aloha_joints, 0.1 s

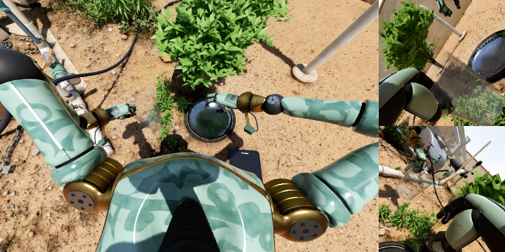R joints 130 49 35 126 -8 -3 -76, 360 -57 332, 14 31 -94, 38 86 34, 35, tips 13 16 104, 18 63 106, 3 63 105. L joints 132 28 -43 125 -86 73 -7, 328 276 271, 36 -11 -92, -65 68 -34, 0, tips 12 -29 103, 17 -39 105, 4 -43 105. Torso joints 49. Camera 109 7 763, 36 4 -93, 11 -99 0
[2.311, 0.489, -0.745, 2.177, -1.496, 1.276, -0.120, 0.00, 0.012, -0.029, 0.103, 0.017, -0.039, 0.105, 0.004, -0.043, 0.105, 2.264, 0.859, 0.613, 2.203, -0.132, -0.060, -1.324, 0.44, 0.013, 0.016, 0.104, 0.018, 0.063, 0.106, 0.003, 0.063, 0.105, 0.049]

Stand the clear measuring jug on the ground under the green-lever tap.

[2.278, 0.599, -0.811, 2.054, -1.509, 1.309, -0.054, 0.00, 0.014, -0.038, 0.100, 0.016, -0.033, 0.102, 0.004, -0.039, 0.103, 2.265, 0.858, 0.612, 2.203, -0.132, -0.060, -1.323, 0.44, 0.013, 0.016, 0.104, 0.017, 0.064, 0.105, 0.004, 0.064, 0.105, 0.049]
